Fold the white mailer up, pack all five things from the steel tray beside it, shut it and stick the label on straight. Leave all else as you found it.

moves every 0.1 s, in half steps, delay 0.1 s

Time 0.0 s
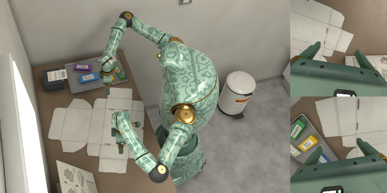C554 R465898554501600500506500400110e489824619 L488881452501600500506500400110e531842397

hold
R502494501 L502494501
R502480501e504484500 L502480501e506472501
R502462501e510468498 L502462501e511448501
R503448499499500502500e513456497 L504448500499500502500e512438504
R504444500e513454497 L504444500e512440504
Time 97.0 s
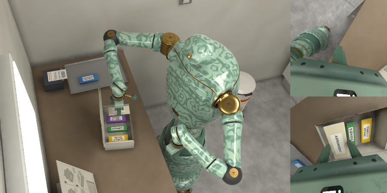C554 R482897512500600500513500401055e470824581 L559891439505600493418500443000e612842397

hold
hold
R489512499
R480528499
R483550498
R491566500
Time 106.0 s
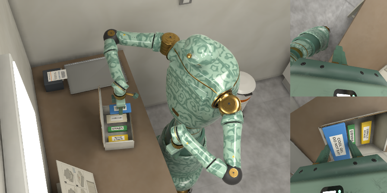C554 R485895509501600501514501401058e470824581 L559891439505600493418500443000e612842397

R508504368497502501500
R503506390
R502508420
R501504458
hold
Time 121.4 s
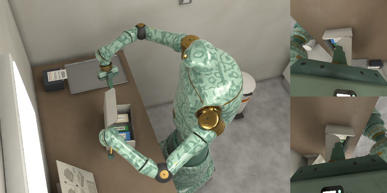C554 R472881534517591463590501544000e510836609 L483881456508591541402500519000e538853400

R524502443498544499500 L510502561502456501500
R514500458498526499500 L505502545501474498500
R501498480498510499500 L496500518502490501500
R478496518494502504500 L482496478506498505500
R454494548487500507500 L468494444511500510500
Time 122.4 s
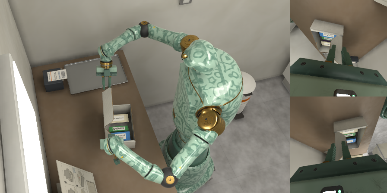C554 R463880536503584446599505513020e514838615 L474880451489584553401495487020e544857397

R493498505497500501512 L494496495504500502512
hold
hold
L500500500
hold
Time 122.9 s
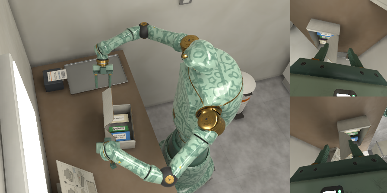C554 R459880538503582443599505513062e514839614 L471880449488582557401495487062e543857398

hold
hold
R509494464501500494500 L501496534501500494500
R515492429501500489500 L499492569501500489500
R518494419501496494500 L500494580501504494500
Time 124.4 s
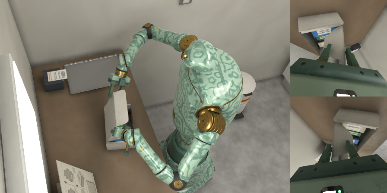C554 R476884522471574439583551522047e522846620 L483884467456574552414449501046e557872399

R537534503495498551503 L536536504495502551500
R532538503496496552500 L531538504493500550500
R523542503498496553506 L528538503494500548500
R515546501501496552500 L525538504496500545500
R512544499503496548500 L523536503495498542500
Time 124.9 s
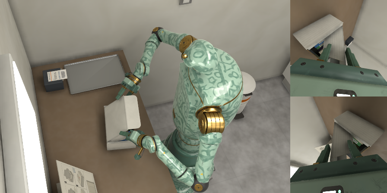C554 R484893523444551435550584522056e538858627 L492892469429550549445417506046e585885403

R507530499502498532500 L515526501496498527500
R502516501
L500504500
hold
hold
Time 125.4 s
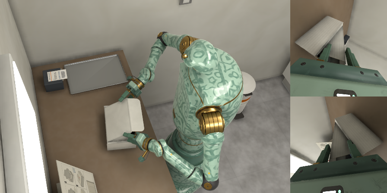C554 R486897523436539434532592523055e547867627 L494895469421540547459409508046e598888407

Re510514494
Re526528488
Re535538484
Re538540481
Re540542478
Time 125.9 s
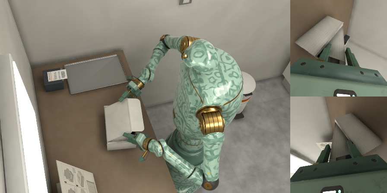C554 R486897523436539434532592523055e553873624 L494896469421540547459409507046e598888407

Re535536479
hold
hold
hold
R497512501 L504490484509496491500
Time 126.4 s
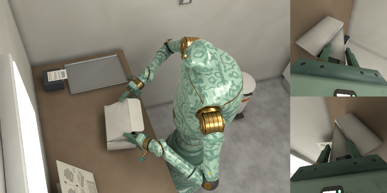C554 R486897523436539434532592523055e557877622 L494896469421540547458409507046e598888407

R497518501 L508480466516490481500
R497524501 L512466468512482468500
R497526501 L513458479501476458500
R497526501 L513454497489474450500e386494495
L512456508479474447524e336466483
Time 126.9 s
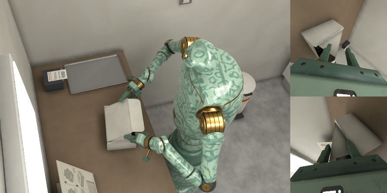C554 R486898523436537433531593522053e558878621 L497888463427556540437422495046e594886404

L512456508472474448500e309432480
L512456508472476453500e313408494
L513454511474478454500e326386505
L511456514474480454500e343358509
R499524502 L510458525477482457500e368342519
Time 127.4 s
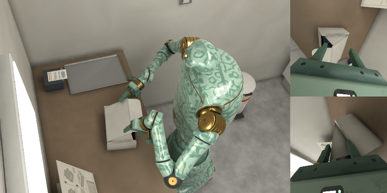C554 R485898523435537433531593522053e558878621 L501877466454588511411455491070e551869401

L507464544481484470500e394354537
L504472569487488485500e414394564
L497486595493494501500e429440590
L494496611497500510500e440470606
L493500617497502514500e451474612
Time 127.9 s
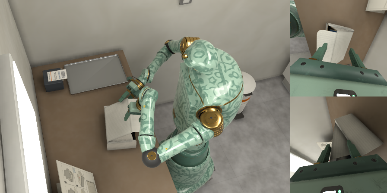C554 R485898523435537433531593522053e558878621 L502871483467594495407467486070e524839413

L491508612499500515500e463472606
L493526604500500518500e477498600
L493548581500502518500e493534581
L494562544500502518500e506560546
L492566512499502520500e515568514
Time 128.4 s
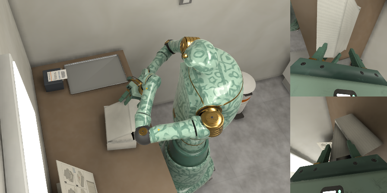C554 R485898523435537433531593522053e558878621 L500878508454589493412454487070e515837439

L486560497498500526500e517564502
L476548495498500526494
L464538496498500517500
L459530493498500508487
L468522493
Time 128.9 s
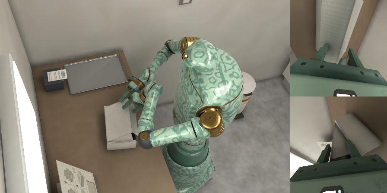C554 R486898523435537433531593522053e558878621 L495891508440579491421439488056e519851441

L480518495499500502494
L493522496
L496526498
L505528498
L509522500
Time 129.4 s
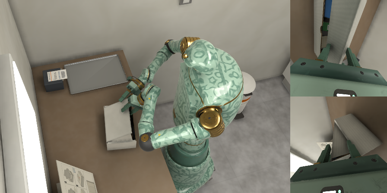C554 R486898523435537433531593522052e558878622 L493896508439579491422439488050e521855440

L507514499
hold
hold
hold
R500508500 L504504500501500489511
R500492509500502491500 L512508499504500479500
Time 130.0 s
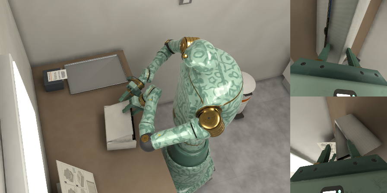C554 R486898523435537433531593522052e558878622 L495898508439579491422438489051e521857440

R489486544487508476500 L515508501504500473500
R478478581477516457500 L517510502505500467500
R468466591489524450500 L519520503504500460500
R467456580511528447500 L519528503505500458500
R480464557521522444500 L517530502507500459500
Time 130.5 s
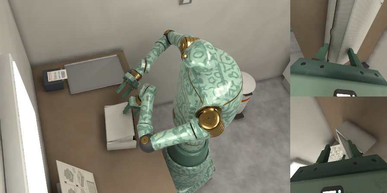C554 R482893537440548436555583510056e555864632 L498901508460592494409460487062e521856439

R496476540523514440500 L515530501506500461500
R509488527521508436500 L509526500504500470500
R517492520519506436500 L504520500503500481500
R521494517517504435500 L503512499
R521494515517504435500 L501508498e508510502
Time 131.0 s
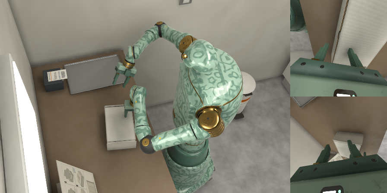C554 R481887547468584456590541512056e538852631 L501907509488599499402488486062e523859439

R519494512513502446500 Le505510503
R513494509511500461500 L501506498499500497500
R506498505506500479500
R502498501
hold
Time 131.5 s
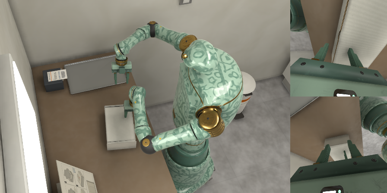C554 R485885551503594465599501512056e527846625 L501908509489599499402489486062e523860439

hold
hold
hold
R498502499
hold
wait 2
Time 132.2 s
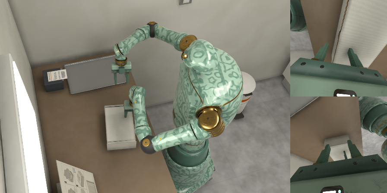C554 R485886550504594466599500512056e527847625 L501908509489599499402489486062e523860439

L501488498501500498500
L502468496504500497500
L498448481506500496500
R501498498 L496444462509502496460
L492452440509502496460
R501500498 L488464425508502497460e517490426
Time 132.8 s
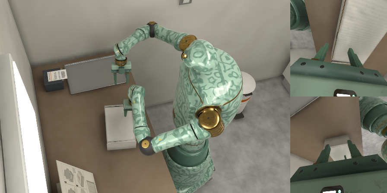C554 R484886550504594466599500512056e527847625 L501899505491600503401492486053e522855433

L487472418506500496477e526496421
L487474413507500495500e531494419
L488474411509502496500e535490421
L487474413509502496500e538490425
L488474411506502496500e539488430
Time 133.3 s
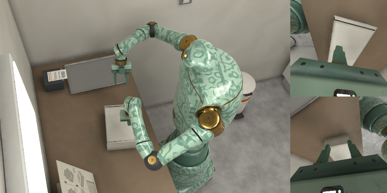C554 R484886550504594466599500512056e527846625 L498891484495599511401496487000e529852413

L488476416506500496500e539488439
L490480430506500496500
L494484450
L497492474501500498500
hold
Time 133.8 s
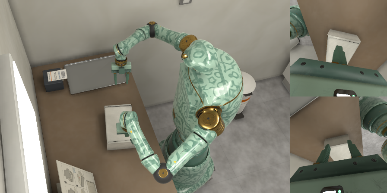C554 R485886550504594466599500512056e527846625 L496885465497598517401500487000e538849399

hold
L502500501500500500500
L501498498
B499494510
B499485527
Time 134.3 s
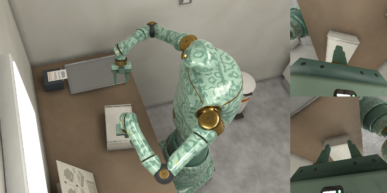C554 R484886550504594466599500512056e527846625 L495885464498598517401500487000e539849398

B499475545
B498468557
B498465562
L502500501 B498467559
B499474547
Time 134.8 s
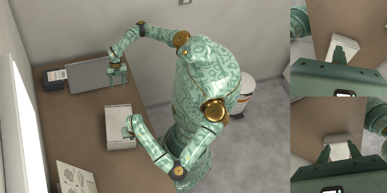C554 R478886545509594467596500528056e508846625 L503885461495598517404500472000e556849403

B499483530
hold
hold
hold
hold
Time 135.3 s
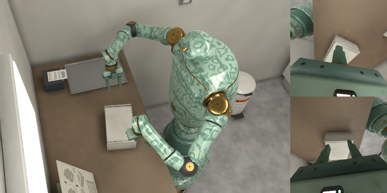C554 R475886541512594468593500537056e497846624 L508885460493598516407500463000e566849407

hold
R480502517
R457504537498500504500
R427506557495502515500
R403508573489502530475
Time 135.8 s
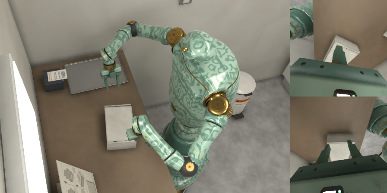C554 R471886544512594468593501537056e498846625 L508885460494598516407500463000e566849407

R395508577481504547500
R394506574478504558500
R397502572476504566500
R399500568475504568500
R399496568474504570500
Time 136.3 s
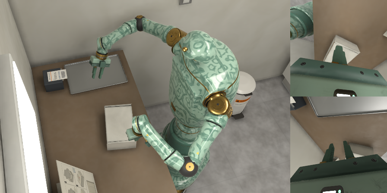C554 R444888562474584452585543530031e510846639 L508885460493598516407500463000e566849407

R396496573475504568500
R395496580480506557500
R396500582485506544500
R415504567490504524500
R440506548495502511500
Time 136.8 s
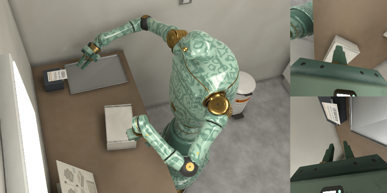C554 R417888581437550440552584516031e518852642 L508885460493598516407500463000e566849407

R470502525
R491500509
hold
hold
hold
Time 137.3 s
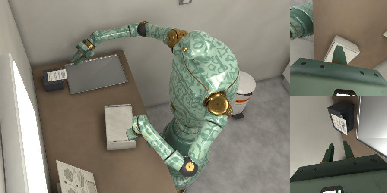C554 R409889587435546439548587513031e515857637 L508885460494598516407500463000e566849407

hold
hold
R501498498
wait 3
R497512496500500504500
R494528495499500506500
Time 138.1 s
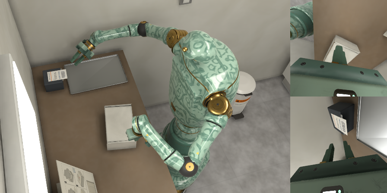C554 R409889587435545439548587513031e515857637 L508885460494598516407500463000e566849407

R488546492497500510500
R486556488496500513500
R482562487495500515500
R475556487495500515500
R458542486496500512500
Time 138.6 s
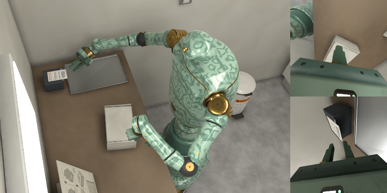C554 R405902584431536438538592510031e515869627 L508885460494598516407500463000e566849407

R447524485498500508500
R460508487
R479500492501502503500
hold
hold
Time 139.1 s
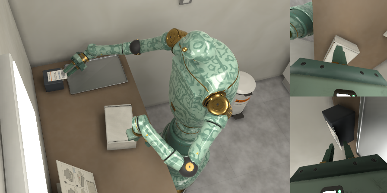C554 R396907581429531437533594509031e505871611 L507885460494598516407500463000e566849407

hold
R500500500500500500470
hold
hold
hold
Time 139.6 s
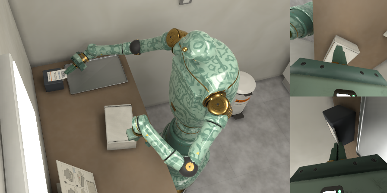C554 R396905581428530437532594509000e505871611 L508885460493598516407500463000e566849407

hold
hold
hold
R502508501
Re497490510
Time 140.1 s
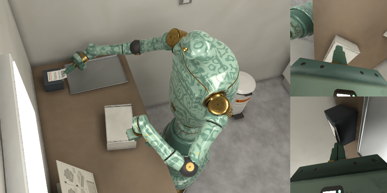C554 R396905581428529437531595509000e505871611 L508885460494598516407500463000e566849407

hold
R499504502e496488513
R496494500e496490512
R489478499e494488508
R481460497
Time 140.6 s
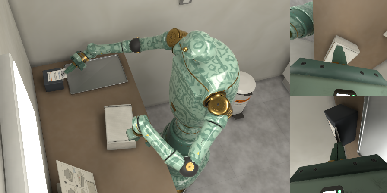C554 R396905581429531437533594509000e505869613 L508885460493598516407500463000e566849407

R480448495
R487440496
R492430498
R501424503
R522434491
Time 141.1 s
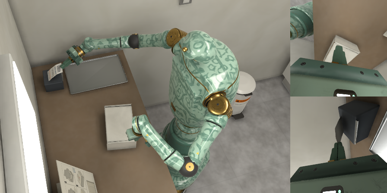C554 R392890580429531437533594509000e503864617 L508885460494598516407500463000e566849407

R556462463
R584486439500500500500e552480575
R593496430500500500500e544460573
R588496432e530454557
R577498440e527488531
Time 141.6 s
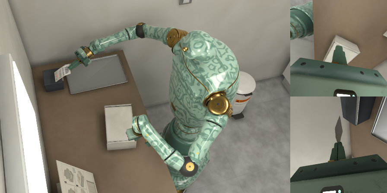C554 R409883569428532438533594509000e512857634 L508885460494598516407500463000e566849407

R567498446
R563498449498502499500 L497498501
R573496443 L483498503500504500500
R585496437499504502500 L464500505500510500500
R589496433499506502500 L442500509500516500500
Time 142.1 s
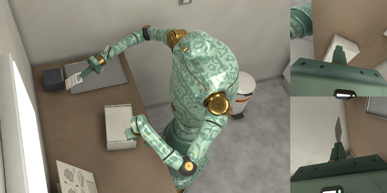C554 R428882554428531439534594508000e521864636 L505885460494598516406500465000e565849408

R590498431500506500500e559588444 L426498510500520500500
R590498431500506500500 L419498511499522502500
R592498427500506500500 L420498512499522502500
R590498427500506500500 L437500511499518502500
R588500426500504500500 L456498507499512502500
